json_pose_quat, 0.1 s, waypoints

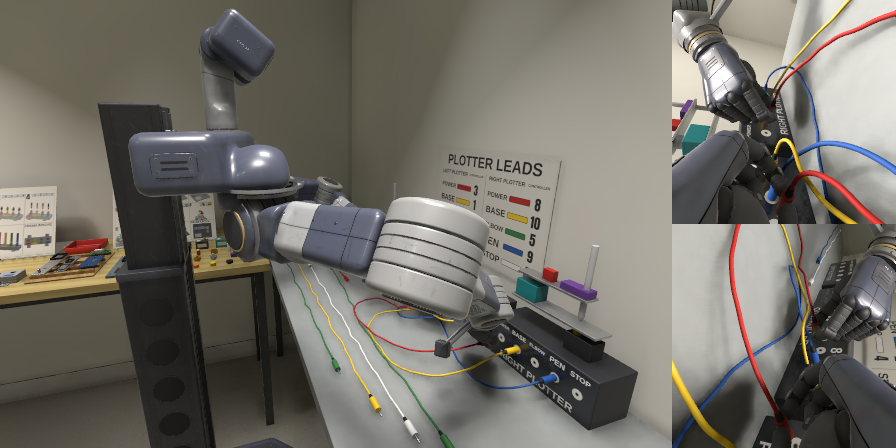R 530 -230 45, 62 -3 -78, 1 100 -3, 2, tips 18 35 106, 19 57 108, 7 45 63, -10 43 56, -22 42 51. L 531 -76 46, 62 -17 -77, 5 98 -18, 2, tips 19 -34 106, 19 -57 108, 6 -46 62, -10 -44 55, -22 -43 50. Base. Camera 39 -736 486, 29 92 -27, 95 -30 -1
{"right": {"position": [0.530, -0.230, 0.045], "rotation": [0.330, -0.002, 0.944, -0.014], "gripper": 0.002, "thumb": [0.018, 0.035, 0.106], "index": [0.019, 0.057, 0.108], "middle": [0.007, 0.045, 0.063], "ring": [-0.010, 0.043, 0.056], "little": [-0.022, 0.042, 0.051]}, "left": {"position": [0.531, -0.076, 0.046], "rotation": [0.329, -0.006, 0.940, -0.093], "gripper": 0.002, "thumb": [0.019, -0.034, 0.106], "index": [0.019, -0.057, 0.108], "middle": [0.006, -0.046, 0.062], "ring": [-0.010, -0.044, 0.055], "little": [-0.022, -0.043, 0.050]}, "base": [0.000, 0.000, 0.000]}

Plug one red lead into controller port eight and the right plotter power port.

{"right": {"position": [0.529, -0.230, 0.044], "gripper": 0.000, "thumb": [0.019, 0.045, 0.101], "index": [0.021, 0.047, 0.102], "ring": [-0.010, 0.042, 0.056]}, "left": {"position": [0.530, -0.075, 0.047], "gripper": 0.001, "thumb": [0.019, -0.043, 0.102], "index": [0.020, -0.048, 0.102], "middle": [0.006, -0.045, 0.062], "ring": [-0.011, -0.044, 0.055], "little": [-0.022, -0.042, 0.050]}, "base": [0.001, 0.000, 0.000]}
